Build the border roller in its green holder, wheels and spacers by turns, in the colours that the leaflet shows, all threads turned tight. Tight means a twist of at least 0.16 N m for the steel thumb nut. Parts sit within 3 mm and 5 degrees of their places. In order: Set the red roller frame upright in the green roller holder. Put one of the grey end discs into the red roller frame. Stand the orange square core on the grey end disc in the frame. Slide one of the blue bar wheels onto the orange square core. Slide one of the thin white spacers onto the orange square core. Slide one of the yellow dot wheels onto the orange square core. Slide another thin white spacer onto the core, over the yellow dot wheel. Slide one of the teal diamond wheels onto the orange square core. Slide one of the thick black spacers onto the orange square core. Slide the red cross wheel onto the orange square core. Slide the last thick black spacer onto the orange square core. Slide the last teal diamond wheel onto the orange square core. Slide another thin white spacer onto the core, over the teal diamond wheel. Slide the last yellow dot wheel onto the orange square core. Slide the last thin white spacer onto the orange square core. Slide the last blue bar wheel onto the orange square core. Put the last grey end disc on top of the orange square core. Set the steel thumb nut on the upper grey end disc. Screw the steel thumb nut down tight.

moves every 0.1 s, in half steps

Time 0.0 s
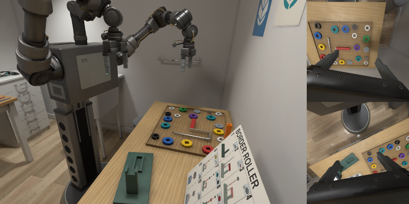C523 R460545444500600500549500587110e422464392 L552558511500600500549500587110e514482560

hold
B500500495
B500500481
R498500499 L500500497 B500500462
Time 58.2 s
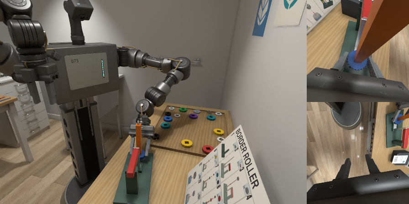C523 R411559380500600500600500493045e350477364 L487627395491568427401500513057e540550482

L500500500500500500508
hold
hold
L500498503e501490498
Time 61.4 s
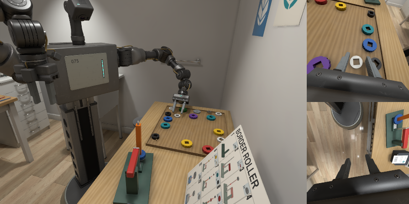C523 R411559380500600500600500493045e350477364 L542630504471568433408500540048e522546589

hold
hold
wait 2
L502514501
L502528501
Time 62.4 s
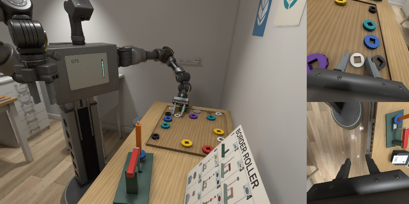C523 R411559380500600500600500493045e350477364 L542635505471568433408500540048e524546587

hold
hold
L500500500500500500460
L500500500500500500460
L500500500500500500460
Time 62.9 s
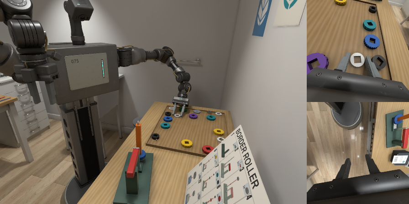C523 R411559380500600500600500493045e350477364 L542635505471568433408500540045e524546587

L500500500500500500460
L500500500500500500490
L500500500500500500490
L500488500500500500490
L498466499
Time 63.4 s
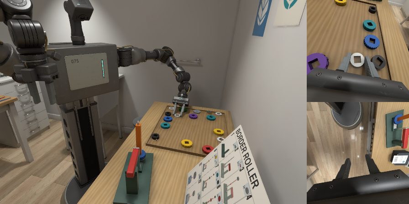C523 R411559380500600500600500493045e350477364 L542634505471568433408500540040e524546587

L491442485
L479428459
L466428431502500501500
L456438412502498501500
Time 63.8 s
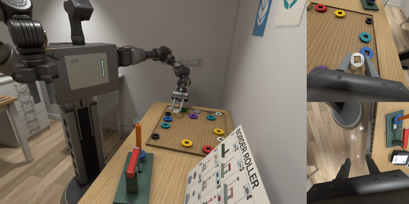C523 R410559381500600500600500493045e350477364 L538621496471568433408500539040e522545589

L449446401
L449450398
L449448398498498499500
L449448398498496499500
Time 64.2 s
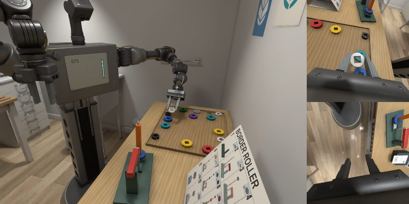C523 R411559380500600500600500493045e350477364 L528612477472569433408500538040e528544582

L447450400
L447450400499498502500
Re500500500 L450450400499498502500e553476414
L449450398500496500500
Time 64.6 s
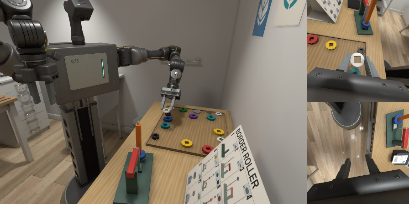C523 R411559380500600500600500493045e350477364 L518602458473568432407500536040e537541569

L449450398
L446450399500498500500
L447450400500498500500
L447450400e527456375
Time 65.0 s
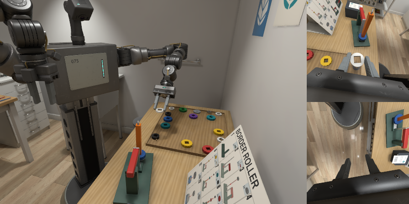C523 R411559380500600500600500493045e350477364 L508593439475569432406500535040e546535547

L450450400498496499500e517452372
L449450398e509448373
L449450398499496502500e499452375
L449450398e487452373
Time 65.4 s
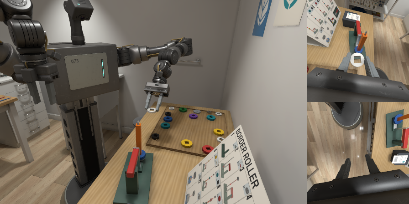C523 R411559380500600500600500493045e350477364 L499583419476568431405500533040e548525522

L451458403500498500500e481456381
L451470408e475464386
L455486416498498499500
L463502431
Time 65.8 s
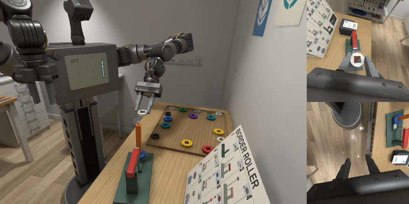C523 R410559380500600500600500493045e350477364 L489579402477568431405500532040e544518500

L474512450
L485512467
L492508481
hold
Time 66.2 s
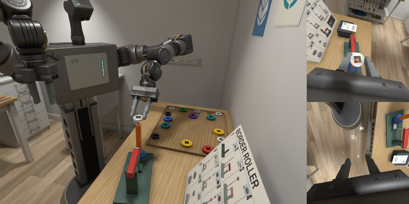C523 R411559380500600500600500493045e350477364 L487581396477568431405500532040e541520491

hold
hold
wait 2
L500514500
L499528502
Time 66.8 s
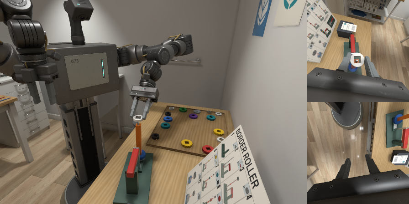C523 R411559380500600500600500493045e350477364 L487581396477568430405500532040e541520491

L499534502
L500528500
L500520500
L500514500
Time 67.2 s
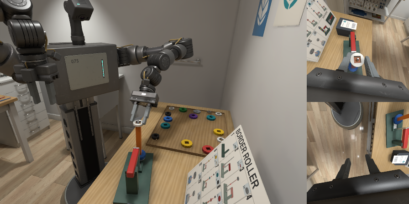C523 R411559380500600500600500493045e350477364 L486587396477568431405500532040e542525490

hold
L500502500
hold
hold
L500520500
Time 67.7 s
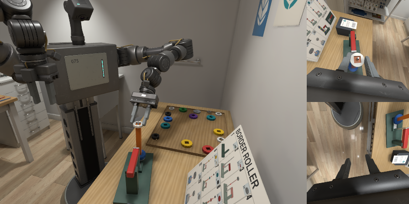C523 R411559380500600500600500493045e350477364 L486588396477568430405500532040e542525490

L500544500e502528494
L500570500
L500580500
L499590502
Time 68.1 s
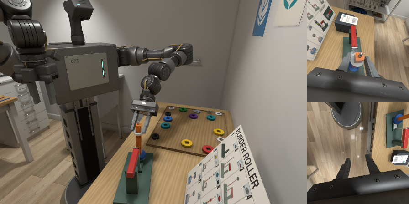C523 R410559380500600500600500493045e350477364 L486599396477568431405500532040e543533489

L500590503
L502584501
L502576501e497560500
L500562500e497548500
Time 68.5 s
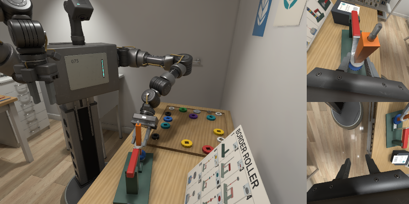C523 R411559380500600500600500493045e350477364 L487615396477568431405500532040e543547488

L499552502e497538500
L499538502e497530500
L500522500e497514497
L500510500e498506499
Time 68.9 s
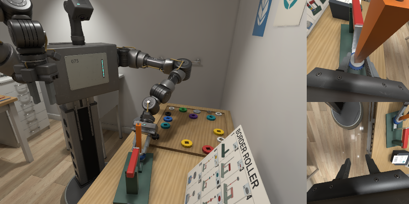C523 R411559380500600500600500493045e350477364 L486623396477568430405500532040e542553488

hold
hold
hold
L500500500502500501510
L500500500500500500509
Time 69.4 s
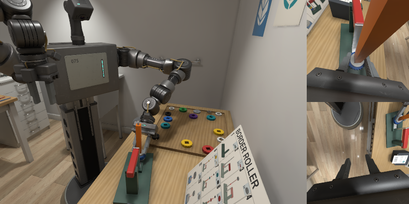C523 R411559380500600500600500493045e350477364 L486623396477568431405500532040e542553488

L500500500500500500500
hold
L503496513
L510488532
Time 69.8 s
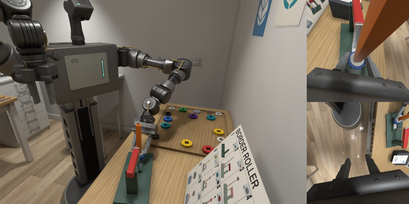C523 R411559380500600500600500493045e350477364 L487623397477568431405500532049e542553489

L528484557
L553480574
L578486575500500500505
L603492561e522482606
